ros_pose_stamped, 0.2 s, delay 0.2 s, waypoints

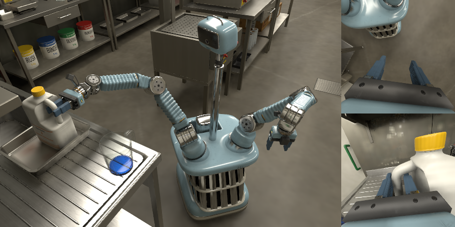R 191 -797 1089, 72 -69 0, -69 -72 2, 31. L 399 131 844, -16 5 -99, 32 95 -1, 66. Camera 1083 -486 1704, -77 15 -63, 22 97 -4
right_pose: {position: {x: 0.1906, y: -0.7967, z: 1.0893}, orientation: {x: 0.659, y: -0.258, z: 0.653, w: 0.269}}
right_gripper: {position: 0.0308}
left_pose: {position: {x: 0.3987, y: 0.1310, z: 0.8436}, orientation: {x: -0.160, y: -0.984, z: -0.010, w: 0.081}}
left_gripper: {position: 0.0657}

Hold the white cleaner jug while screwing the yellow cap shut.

right_pose: {position: {x: 0.1905, y: -0.7968, z: 1.0893}, orientation: {x: 0.661, y: -0.252, z: 0.651, w: 0.275}}
right_gripper: {position: 0.0406}
left_pose: {position: {x: 0.3988, y: 0.1315, z: 0.8442}, orientation: {x: -0.153, y: -0.985, z: -0.012, w: 0.083}}
